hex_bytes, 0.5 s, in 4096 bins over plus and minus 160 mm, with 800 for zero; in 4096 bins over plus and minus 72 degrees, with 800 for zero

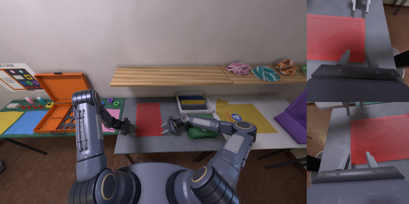R 77 788 398, -74 67 -2, -4 0 100, 50. L -145 788 389, 74 67 3, 4 0 -100, 50. Base. Head 0 48. Camera 843, 0 74 67, 100 0 0

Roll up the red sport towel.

7828098458008008008BD78C80185A8008008008C2800800800800800
